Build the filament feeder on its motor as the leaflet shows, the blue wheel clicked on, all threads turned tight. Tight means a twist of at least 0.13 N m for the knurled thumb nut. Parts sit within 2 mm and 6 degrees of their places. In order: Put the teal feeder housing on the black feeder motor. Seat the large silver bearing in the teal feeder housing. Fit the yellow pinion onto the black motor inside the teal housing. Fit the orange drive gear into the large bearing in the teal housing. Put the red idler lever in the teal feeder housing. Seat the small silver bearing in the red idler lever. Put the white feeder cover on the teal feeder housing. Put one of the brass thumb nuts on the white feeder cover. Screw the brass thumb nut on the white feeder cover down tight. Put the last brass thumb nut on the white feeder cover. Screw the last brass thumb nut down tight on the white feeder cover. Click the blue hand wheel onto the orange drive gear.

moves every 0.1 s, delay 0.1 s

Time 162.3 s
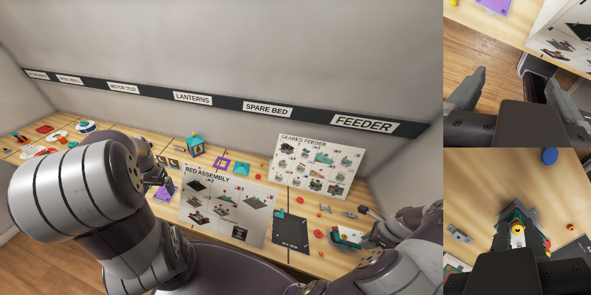C544 R643675291500600500438500421024e602565270 L438632326500600500600500491094e461536273

R499500500500447500500
R499499500500446500500
R499499499500446500500
R500499499500447500500
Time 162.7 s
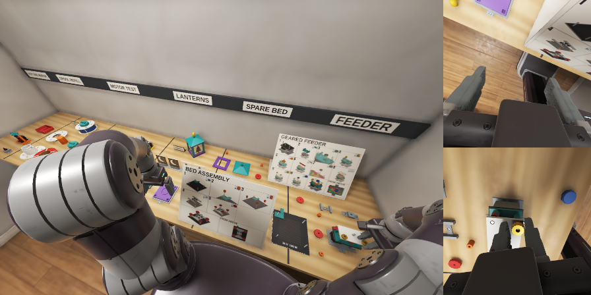C544 R643675291500600500516500401024e602565270 L438632326500600500600500491094e461536273

R500499500500447500500
R499499500500447500500
R499499500500446500500
R499499499500446500500
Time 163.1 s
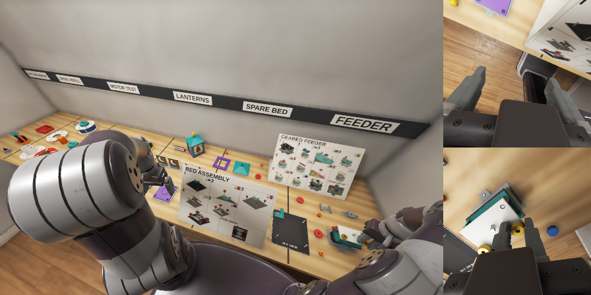C544 R643675291500600501584501445024e602565270 L438632326500600500600500491094e461536273

R499499499500447500500
R499499500500447500500
R500499500500446499500
R500499499500447499500
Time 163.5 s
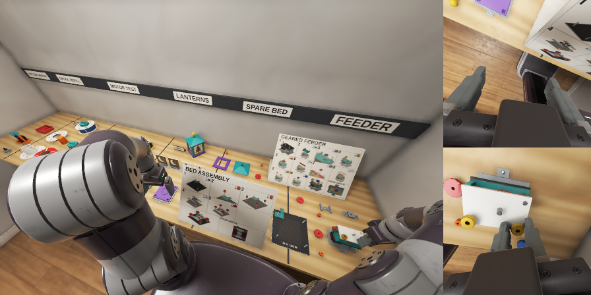C544 R643675291500600501597500524024e602565270 L438632326500600500600500491094e461536273

R499499499500447500500
R499499500500446500500
R499499500500450499500
R499499499500469499500
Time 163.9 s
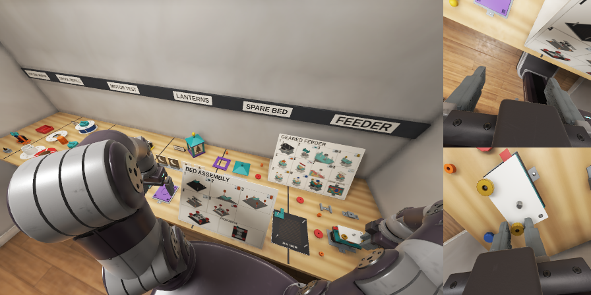C544 R643675291500600500550500587024e602565270 L438632326500600500600500491094e461536273

R500499499500490500500
hold
R499500500
R499500500500502500476
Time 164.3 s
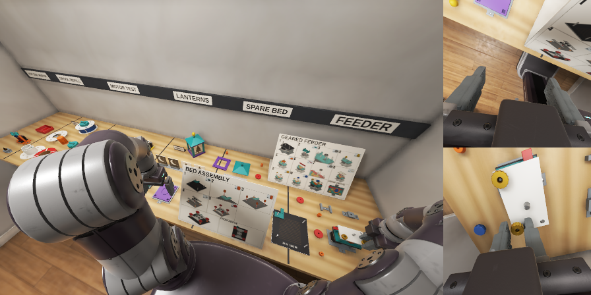C544 R643675291500600500542500591024e602565270 L438632326500600500600500491094e461536273

R499499500500511500500
R499499500500523500500
R500499500500539500500
R500499500500551500500
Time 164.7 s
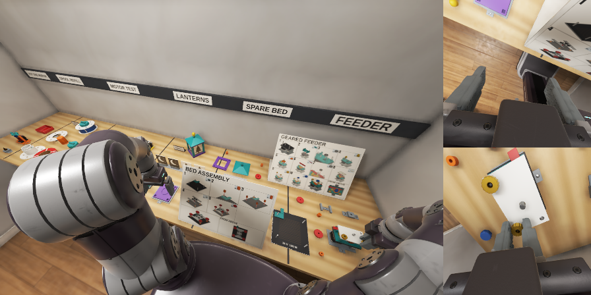C544 R643675291500600500571500571019e602565270 L438632326500600501600500491094e461536273

R500499500500556500500
R499498500500557500500
R499498500500557500500
R499498500500557500500
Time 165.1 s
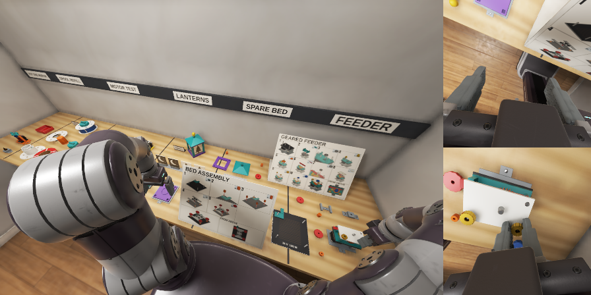C544 R643675291500600500600500491018e602565270 L438632326500600500600500491094e461536273

R499498500500557500500
R499498500500557500500
R499498500500556500500
R499498500500557500500
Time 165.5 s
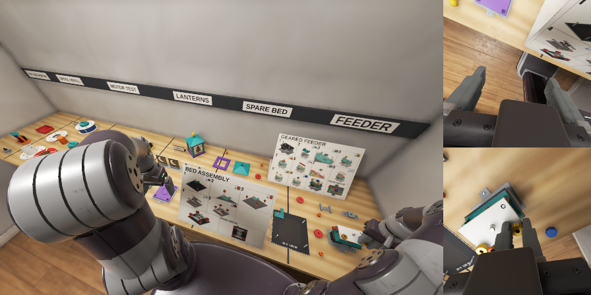C544 R643675291500600500557500418018e602565270 L438632326500600501600500491094e461536273

R499498500500558500500
R499498500500558500500
R499498500500557500500
R499499500500557500500
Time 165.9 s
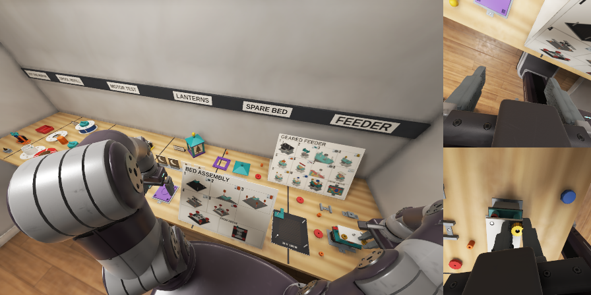C544 R643675291500600500474500403019e602565270 L438632326500600501600500491094e461536273

R499499500501558500500
R499499500501558499500
R499499500500558500500
R499499500500554500500
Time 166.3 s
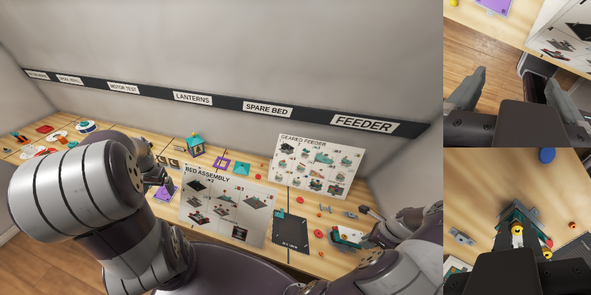C544 R643675291500600500409500459019e602565270 L438632326500600500600500491094e461536273

R499499500500533500500
hold
R499499499500502500500
hold
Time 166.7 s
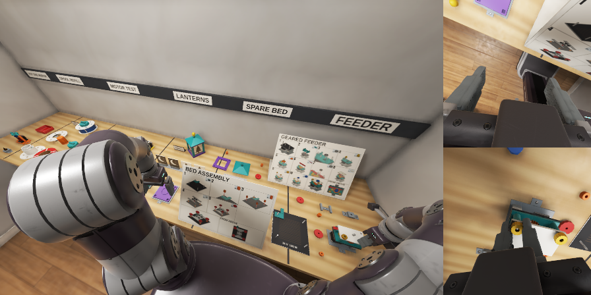C544 R643675291500600500401500487019e602565270 L438632326500600500600500491094e461536273

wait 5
R499499499500520500500
R499499499500536500500
R499499499500526500500
hold
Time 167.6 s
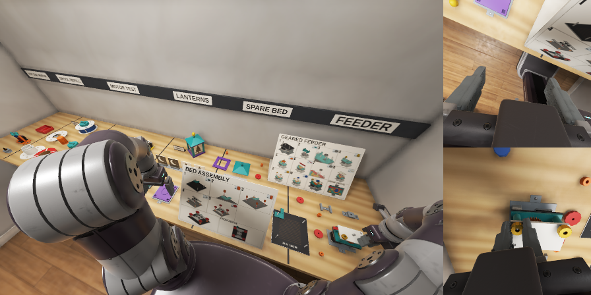C544 R643675291500600500402499518019e602565270 L438632326500600500600500491094e461536273

hold
hold
hold
R499499500500501500510
R499499500500501500506
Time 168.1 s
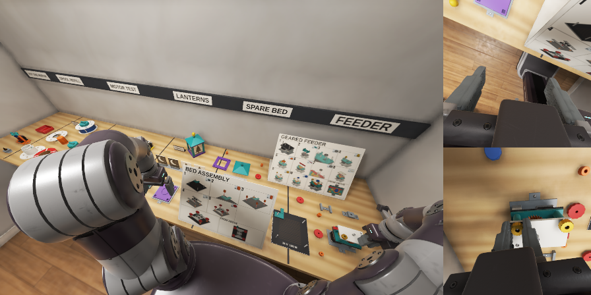C544 R643675291500600500402500522020e602565270 L438632326500600500600500491094e461536273

hold
hold
R500498499
R500493499
R499487499
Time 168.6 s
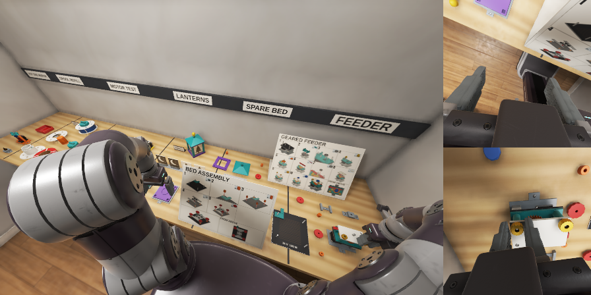C544 R643675291500600500403499523024e601564269 L438632326500600500600500491094e461536273

R499483498500498500500
R501482495500495500500
R503488488500486500500
R505496480500477500500
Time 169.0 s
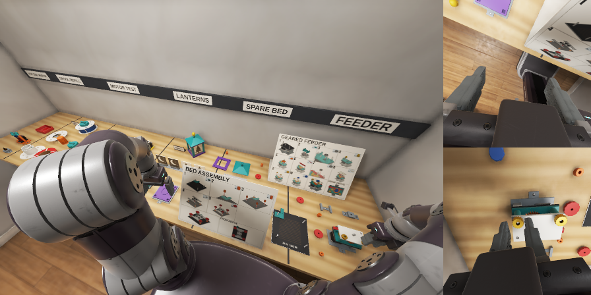C544 R644668289500600501401500516024e599561266 L438632326500600500600500491094e461536273

R505504474500469500500
R505510472500463500500
R502516473499461500500
R498520475499461499500
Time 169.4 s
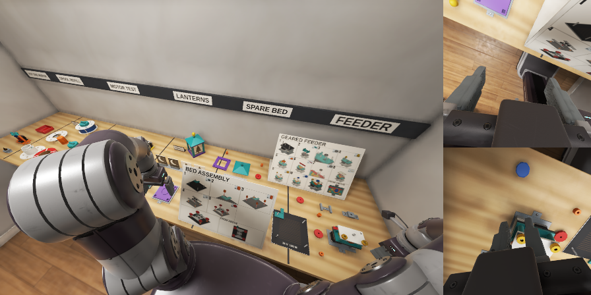C544 R646671278500600501406500466024e602562261 L438632326500600500600500491094e461536274

R495522476500461499500
R495521477500461500500e512507492 Le500501500
R496520479499464500500
R496518482499468500500
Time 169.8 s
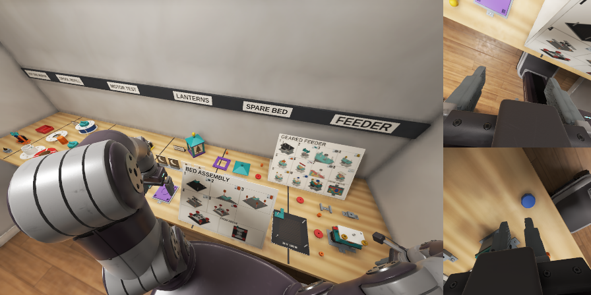C544 R644681267500600500441500419024e607566257 L438632326500600500600500491094e461537273

R496513487500477500500
R498507492500486499500
hold
R498500499500498500500
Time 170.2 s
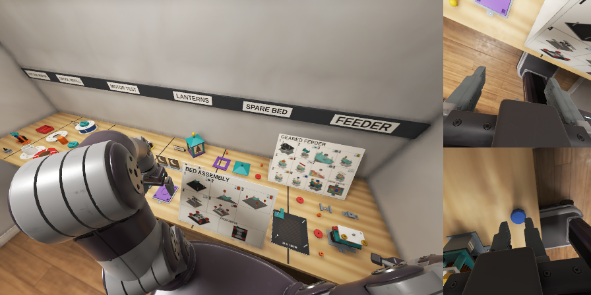C544 R643686262500600500468500405024e608568256 L438632326500600501600500491094e461537274

R499499500
hold
hold
hold
R499505500500500500518
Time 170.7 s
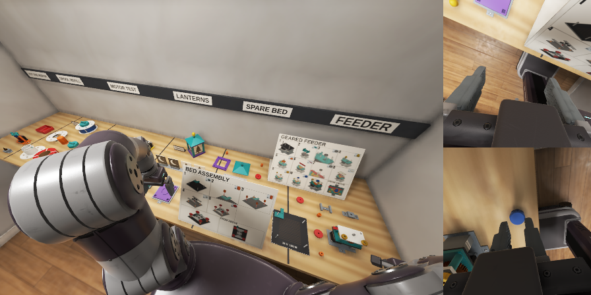C544 R643686262500600500469500405024e608568255 L438632326500600501600500491094e461537273

R498511500
R498517501
R499520501
R499517500499500500500
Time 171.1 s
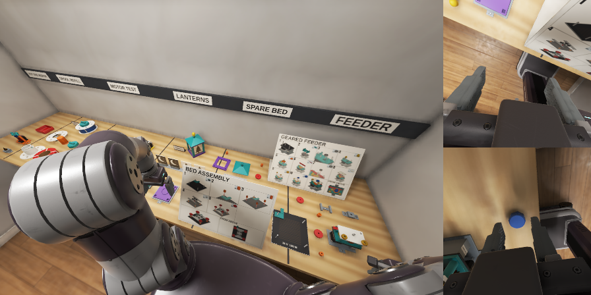C544 R642693263500600500469500405042e612573256 L438632326500600501600500491094e461537273

R499510500
R499504500
hold
hold
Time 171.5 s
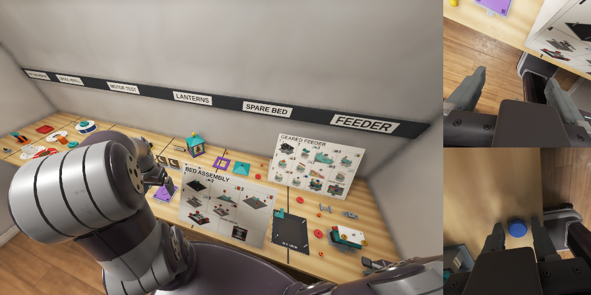C544 R642697262500600499469499405042e613576257 L438632326500600501600500491094e461537273

R500499500500500500460
R500499500500500500460
R499499500500500500460
R499499500500500500490
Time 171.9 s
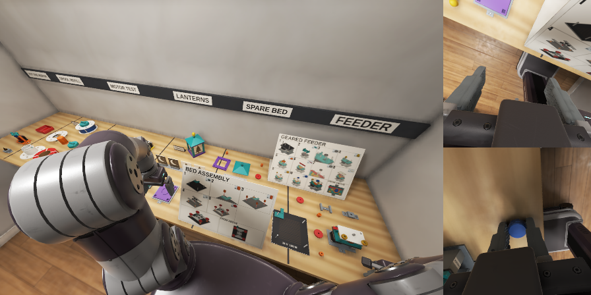C544 R642697263499600499469499405028e613576257 L438632326500600501600500491094e461537273

R499499500500500499490
R499499500500500499490
hold
hold
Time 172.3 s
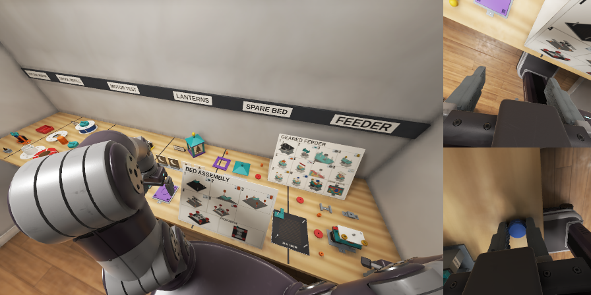C544 R642697263500600499469499405028e613576257 L438632326500600501600500491094e461537273

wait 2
R500492500
R499484500
R498475504500501500500
R497467510500502501500
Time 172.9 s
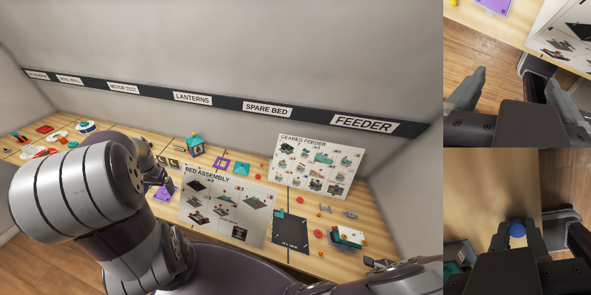C544 R642690263501600499468500405028e610571257 L438632326500600501600500491094e461537273

R496460519500504501500
R494457528500506500500
R493459532501506500500
R493463534501506501500
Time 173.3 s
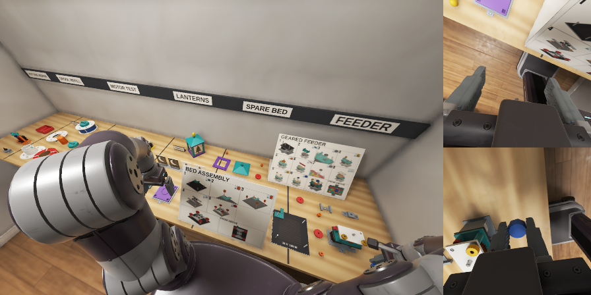C544 R640673274501600500461500408028e600559261 L438632326500600501600500491094e461537273

R494475540500508501500
R495488546500508500500
R495498543501507500500
R496505535501506500500
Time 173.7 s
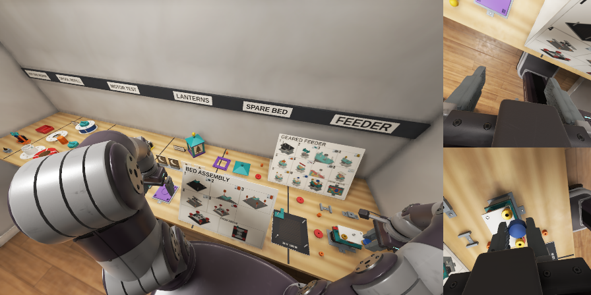C544 R638666293500600499451499413028e596558269 L438632326500600501600500491094e461537273

R498509520501504500500
R499510507
R499507501
R499502500
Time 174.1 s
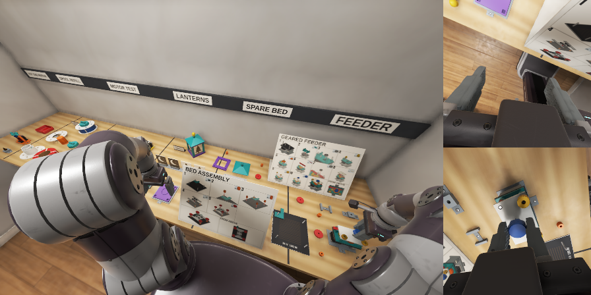C544 R638670298500600500448500414028e597561273 L438632326500600501600500491094e461537273

hold
hold
hold
R500502500
R499505500
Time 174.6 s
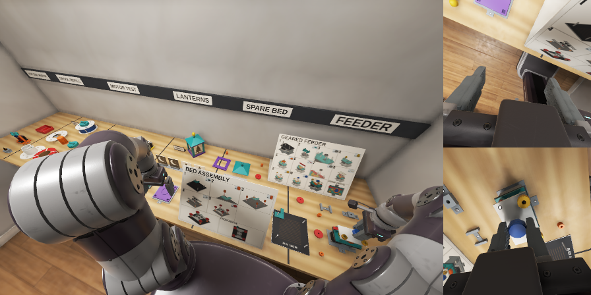C544 R638671298500600500448500414028e598562273 L438632326500600500600500491094e461537273

R499506499
R499505499
R499504499
R499504499
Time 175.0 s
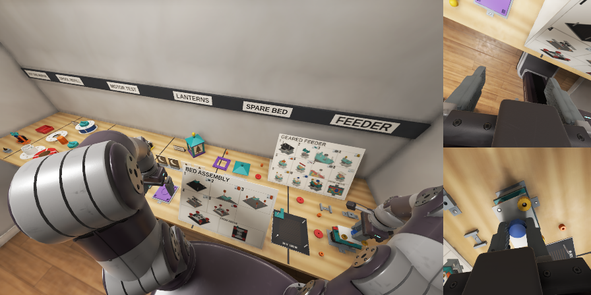C544 R638673298500600500448500414028e598563274 L438632326500600500600500491094e461537273

hold
hold
hold
R500499500
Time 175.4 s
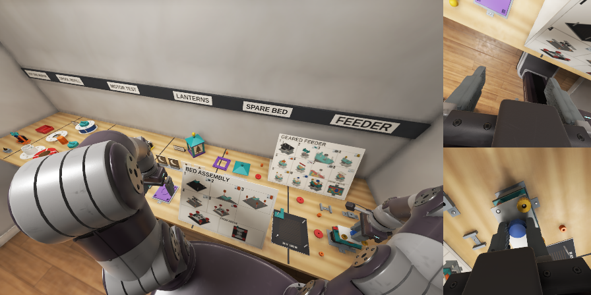C544 R638674298500600500448500414028e599563274 L438632326500600500600500491094e461537273

hold
R499502500
R500506500
R500508500
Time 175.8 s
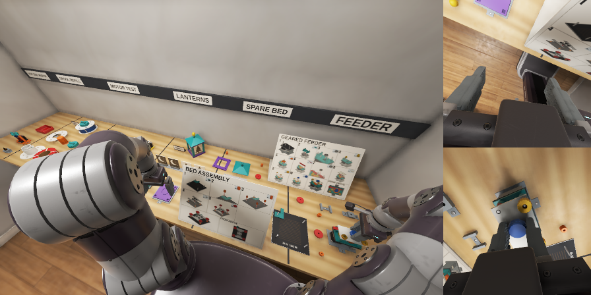C544 R638675298500600500448500414028e600564274 L438632326500600501600500491094e462537273

R500510500
R500511500
R500510500499500501500
hold
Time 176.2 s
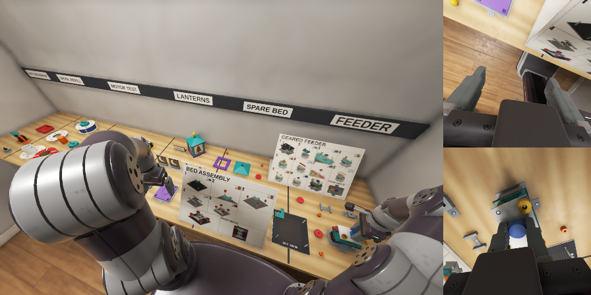C544 R639675299501600500448500415028e601565275 L438632326500600501600500491094e462537274

hold
R500504500
R499500500
R499497500
R500496500
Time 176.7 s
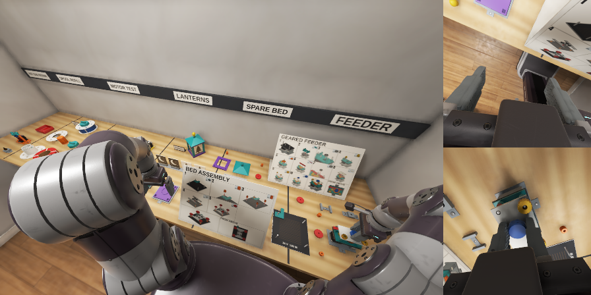C544 R638675298500600499448499414028e599564274 L438632326500600500600500491094e461537273

hold
R499498499
hold
hold
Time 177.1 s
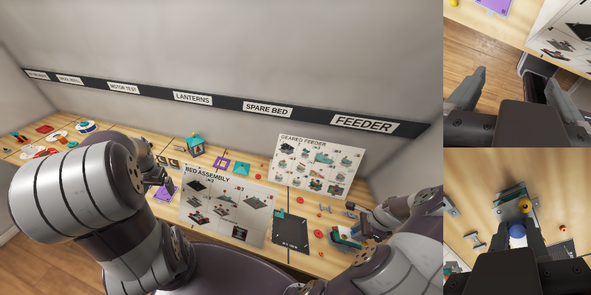C544 R638674298500600499448499414028e599564274 L438632326500600501600500491094e461537273

R500496500
R499494500
R499494499
R499494499
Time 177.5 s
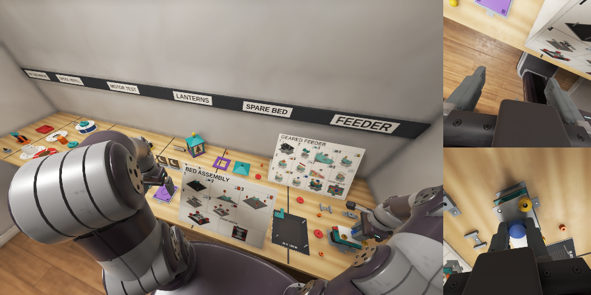C544 R638673298500600499448499414028e598563274 L438632326500600500600500491094e461537273

hold
R500498500
hold
hold
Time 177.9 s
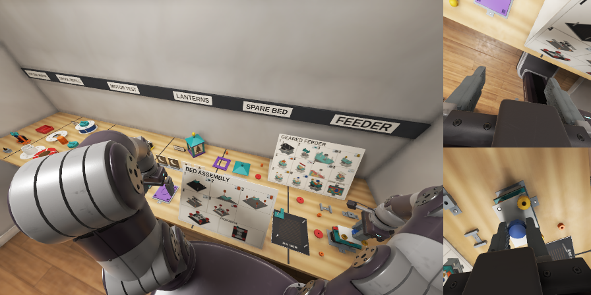C544 R638671298500600499448499414028e598562274 L438632326500600500600500491094e461537273

R499499499
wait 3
R499502499
R499504499
R499504499
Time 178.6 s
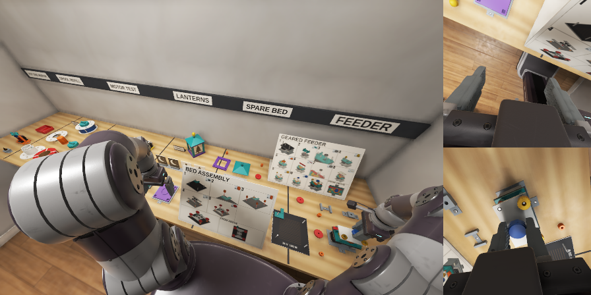C544 R638672298500600499448499414028e598563274 L438632326500600500600500491094e461537273

R499504499
R499503499
R499502500
hold
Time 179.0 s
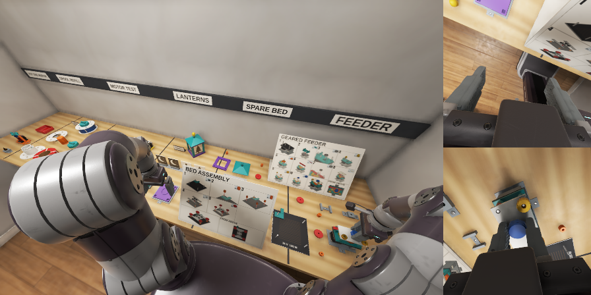C544 R638674298500600499448499414028e599564274 L438632326500600500600500491094e461537273

hold
R500499499
hold
hold
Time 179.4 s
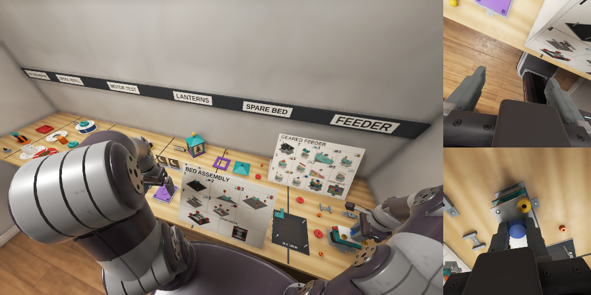C544 R638674298500600499448499414028e599564274 L438632326500600500600500491094e461537273

R500503500
R500507500
R500508499
R499512499
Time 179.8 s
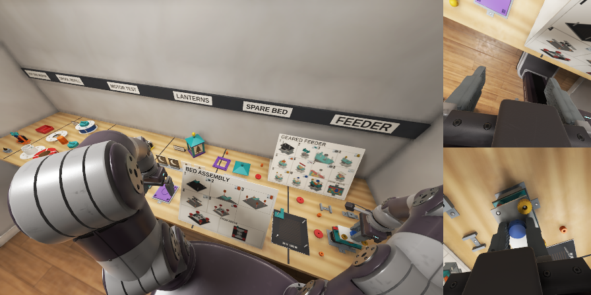C544 R639675298500600499448500414028e600565275 L438632326500600501600500491094e462537274

hold
R499512499
hold
hold
